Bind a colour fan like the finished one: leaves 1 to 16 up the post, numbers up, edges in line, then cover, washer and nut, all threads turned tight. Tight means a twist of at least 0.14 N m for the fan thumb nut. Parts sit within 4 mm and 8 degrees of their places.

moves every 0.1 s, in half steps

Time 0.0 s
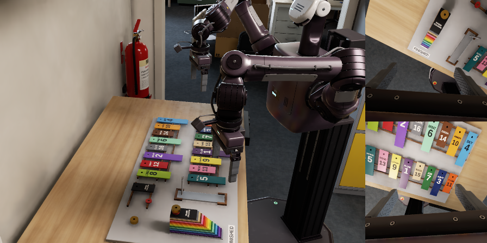C530 R519647588500600500471500596110e557572654 L532651458500600500471500596110e607580469

R501500501 L501498501
R501496501 L501496501
R501490501e497490497 L503490503e494492503
R503480503e497480497 L503480503e496482501
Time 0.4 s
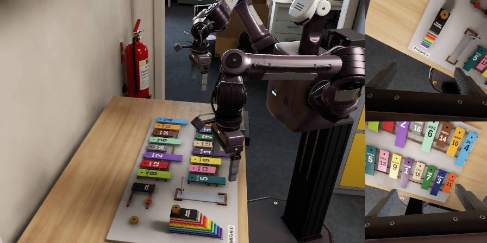C530 R518646588500600500471500596110e557571654 L532649458500600500471500596110e607579469

R503472503e497472497 L503470503e494472500
R503464503e496464496 L503464503e493466501
R501456501e497460497 L501456501e493460501
R501450501e500456494 L501450501e492456506
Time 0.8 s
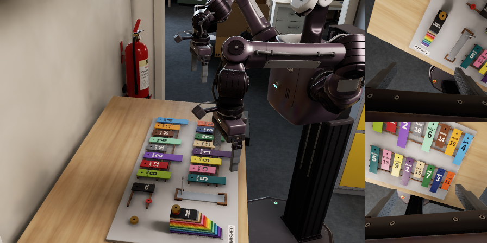C530 R519638588500600500471500596110e557563654 L532642458500600500471500596110e607571469

R501450501e500456494 L501448501e493456507
R503456503e499460496 L501454501e493460504
R501460501e497462497 L503458503e493462501
R501460501e496460496 L503460503e493462501
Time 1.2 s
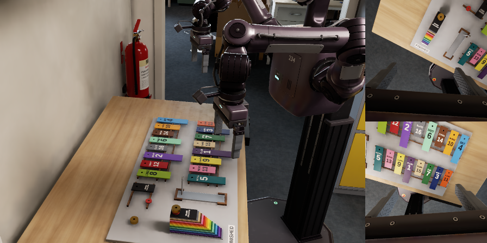C530 R519627588500600500471500596110e557554654 L532630458500600500471500596110e607562470

R501458501e497458494 L501458501e493460501
R504456501e499458496 L501456501e493460501
R503460503e497460497 L503458503e493460501
R501460501e496460496 L503458503e494460503
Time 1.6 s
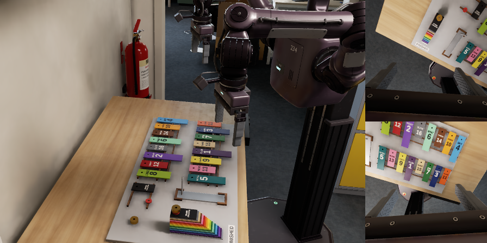C530 R519618588500600500471500596110e557544654 L532621458500600500471500596110e607553470

R501460501e496460496 L501460501e493460501
R501458501e496460496 L501458501e493460501
R503458503e497460497 L503456503e494460503
R503460503e497460497 L503458503e494460503
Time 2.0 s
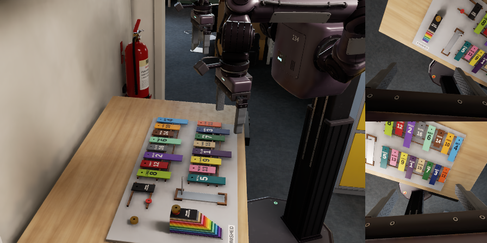C530 R519610588500600500471500596110e557535654 L532613458500600500471500596110e607543470

R503458503e497460494 L503460503e493460501
R501458501e497460494 L501458501e493462501
R501460501e497460494 L501458501e492462503
R501460501e496460496 L503460503e493462501
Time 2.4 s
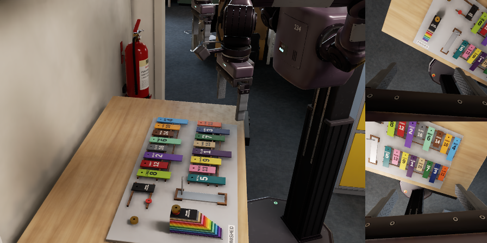C530 R519601588500600500471500596110e557526654 L532604458500600500471500596110e607534470

R503458503e496460496 L503458503e493460501
R503460503e497460497 L503458503e493460501
R503460503e499460496 L503458503e493460504
R501460501e497462494 L503460503e493462504
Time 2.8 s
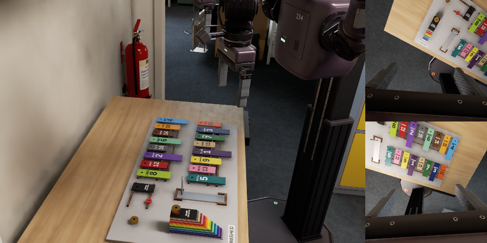C530 R519592588500600500471500596110e557517654 L532595458500600500471500596110e607525470

R501462501e496462496 L501462501e493464501
R503464503e494462497 L501464501e493464499
R503472503e493464499 L503470503e494464497
R501480501e493474496 L503480503e493474499
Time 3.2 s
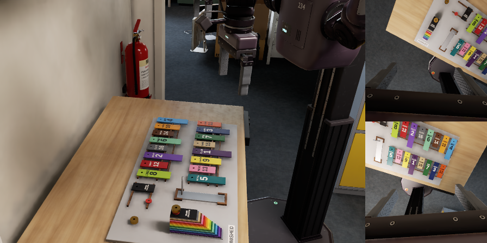C530 R519584588500600500471500596110e557509654 L532587458500600500471500596110e607517469

R503488503e496488496 L503490503e493490501
hold
L501496501
R501498501
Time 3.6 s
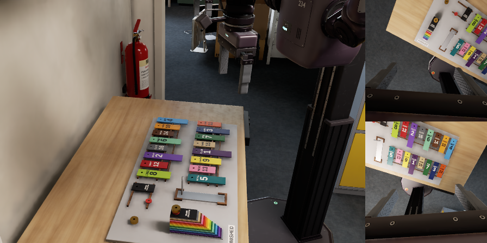C530 R519583588500600500471500596110e557507654 L532586458500600500471500596110e607515469

hold
hold
B501502498
B504509493
B509518485
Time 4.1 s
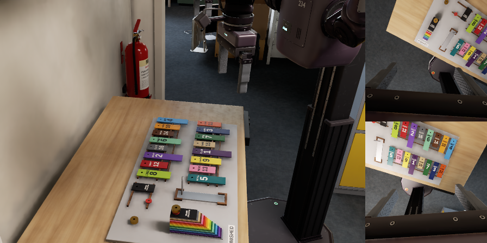C530 R519583588500600500471500596110e557507653 L532586458500600500471500596110e606515468

B514528477
B518536470
B521543464
B524548460
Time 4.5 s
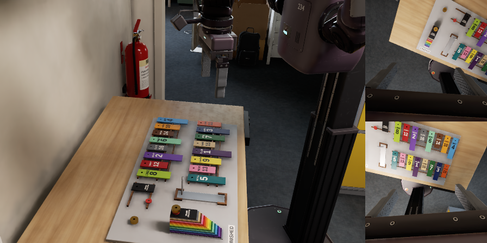C530 R516583580500600500480500598110e561507642 L517586450500600500480500598110e592516454

B527552456
B528554454
B529555453
B528554454
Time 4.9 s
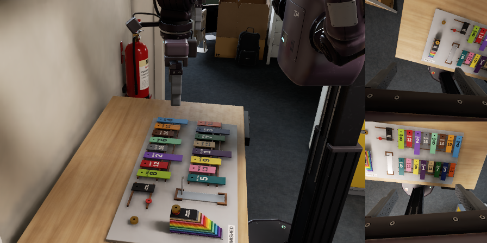C530 R512583570500600500494500600110e565507625 L495586441500600500495500600110e569515434

B527552455
B525549458
B522544463
B519537469
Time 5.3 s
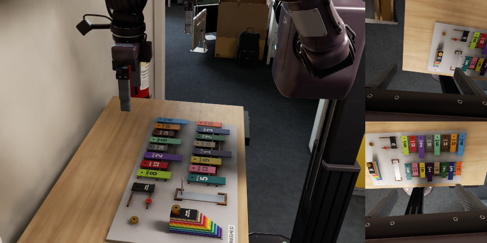C530 R506583560500600500507500600110e567507609 L472587434500600500508500600110e546515418

B515529475
B510521482
B505512490
R507498504
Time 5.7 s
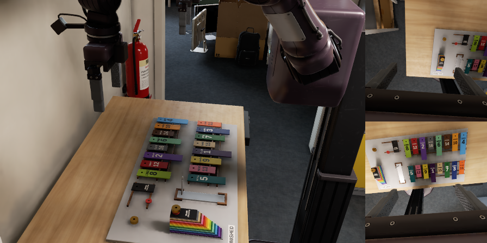C530 R503583557501600500513500599110e567508602 L462586433500600500514500599110e535515412

L509496503
hold
hold
hold
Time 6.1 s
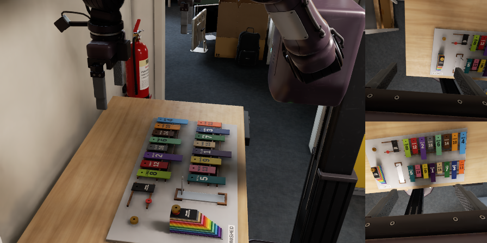C530 R505583558500600500513500599110e567507602 L463586434500600500513500599110e535515412

hold
L503502500
L504508504500502500500
L502518510499502499500
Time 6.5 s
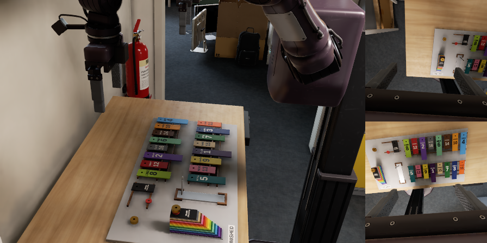C530 R504583557500600500513500599110e566507602 L462587433500600500514500599110e535516412

L500534514497504497500e473520505
L497548517497506497500e469530500
L496562518497506497500e465536499
L497572520497506497500e462540499
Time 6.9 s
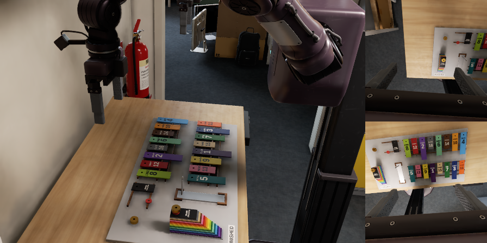C530 R504583557500600500513500599110e566507602 L461598437503600498518502598110e529521412

L500580523497508497500e460546500
L505588527499508496500e460556498
L507592530500506497500e462562496
L510596530500506500500e465570493
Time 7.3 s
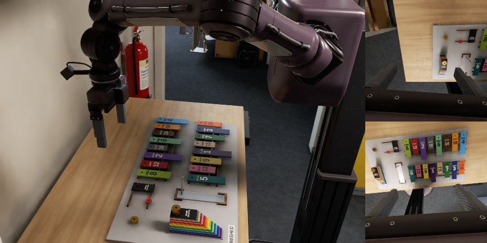C530 R504583557500600500513500599110e567507602 L461618443506600496523503597110e522533410

L515598531500504500500e470572493
L519596529503502500500e474570495
L522594527e481574490
L524590524503498503500e486574492
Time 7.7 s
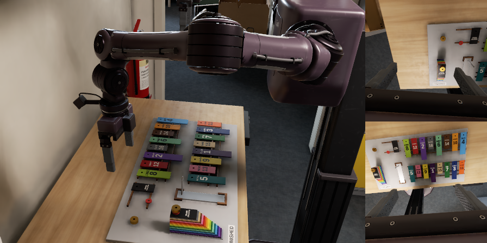C530 R504583557500600500513500599110e567507602 L465640449506600497525502597110e517549408

L527584521503496503500e493570490
R504498501 L526576517504494504500e498570490
L527570512504492504500e504566487
L526562508503492503500e507558490
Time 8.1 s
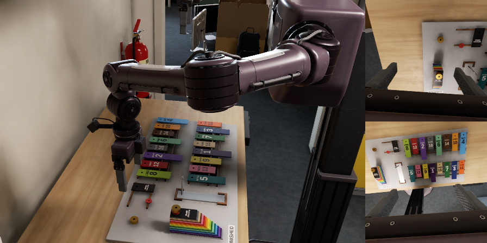C530 R504583557500600500513500599110e567507602 L470658453504600499521500598110e517564404

L526556505501492504500e510554490
L523548503501492504500e513550490
L518536501500492503500e510534493
L517530497500492503500e507528496
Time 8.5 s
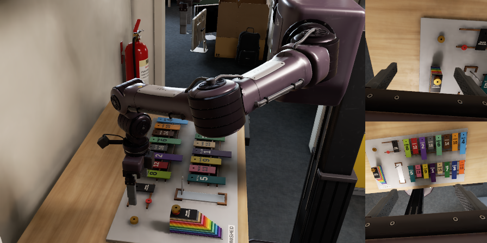C530 R504583557500600500513500599110e567507602 L474669453501600500515500599110e519574402

L514522497500494503500e508522494
L511514500500496503500e504514499
L507508501e500510503
hold
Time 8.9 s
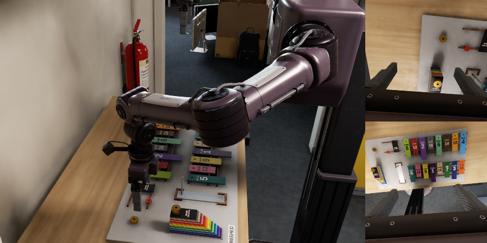C530 R504583557500600500513500599110e567507602 L476673453500600500511500599110e521578400

hold
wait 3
L504498501
L506496503
hold
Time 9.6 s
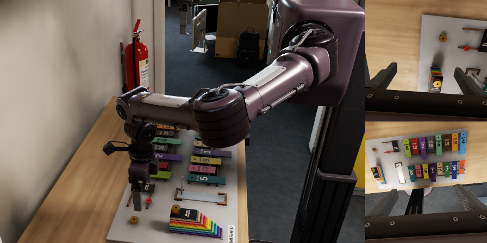C530 R504583557500600500513500599110e567507602 L477673453500600500511500599110e521578400

hold
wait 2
R501504501
R499512501500498500500
R496520501e479514504
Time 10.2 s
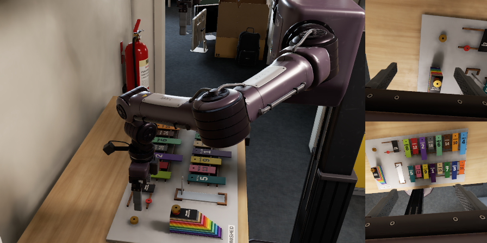C530 R504584557500600500513500599110e566508602 L477673453500600500511500599110e521578400

R494528500499496499500e472520509
R492538500497494500500e469526512
R489546500497494500500e465532516
R490552499497494500500e461538517 L503498500
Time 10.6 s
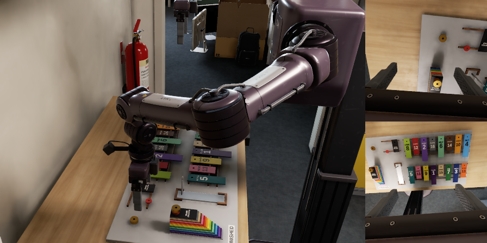C530 R501592557501600499509501600110e560513605 L477673453500600500511500599110e521578400

R490560499497494500500e459542519
R493568499497494500500e459550519
R493574499497494500500e459558522
R496578499496494501500e461564520
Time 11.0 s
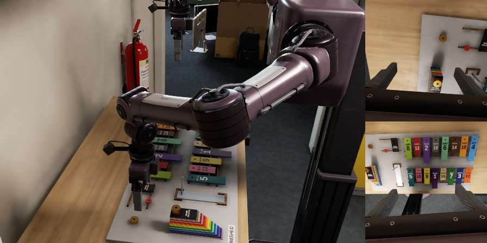C530 R499608556502600497504503600110e551524610 L477673453500600500511500599110e521578400

R499582499496496501500e466568523
R503584500496496501500e471574524
R507586501496498501500e476578524
R511586503496500501500e483580523
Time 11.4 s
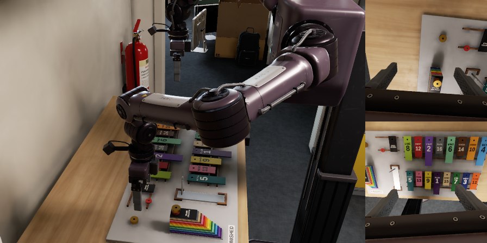C530 R498627556501600494501506600110e545540615 L477673453500600500511500599110e521578400

R516586504e489578520
R520586505499502501500e495576517
R524582507499504501500e504576521
R528578511500504503500e510574518
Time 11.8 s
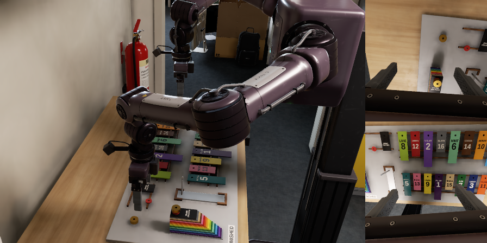C530 R502646557501600492503508600110e544558620 L477673453500600500511500599110e522578400

R531574514501504501500e513568515 Le496498504
R534570517503506500500e520562514
R534564517503506500500e519554513 Le496506507
R536558518504504501500e520550508
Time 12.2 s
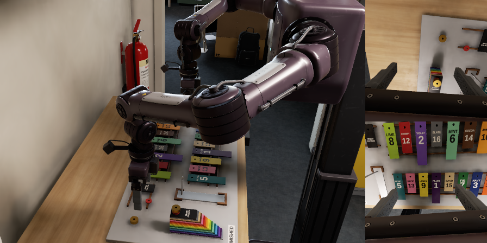C530 R509662561500600494507506600110e548571623 L476672453500600500511500599110e521577400

R536552518506504500500e521546510
R531542517506504500500e518534507
R530536515504504501500e518530504
R528528514503504500500e518526504
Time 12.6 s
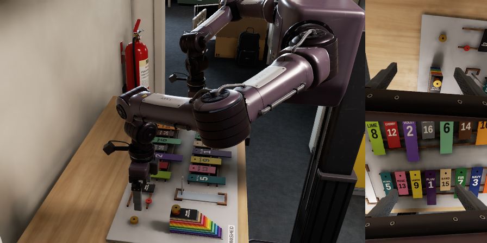C530 R516672565500600498510502600110e554580625 L477673453500600500511500599110e522578400

R523522511503502500500e513520501
R516516510503500500500e507516499
R509510506503500500500
R506504503
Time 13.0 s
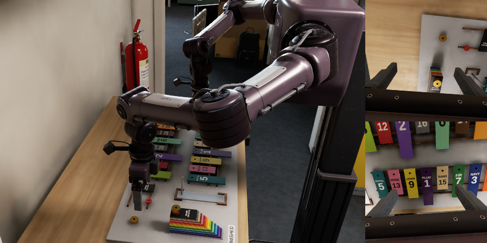C530 R519676567500600500511500599110e556583626 L477673453500600500511500599110e522578400

hold
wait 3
R503498500
R506498500
hold
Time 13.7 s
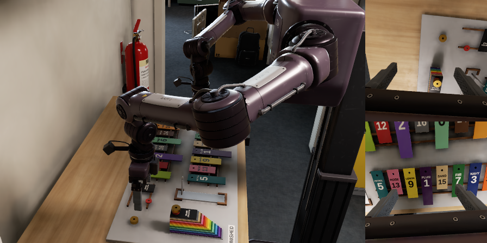C530 R520676567500600500511500599110e556583626 L477673453500600500511500599110e522578400

R503498500
hold
hold
R504522499500502500460
R507548499500502500460
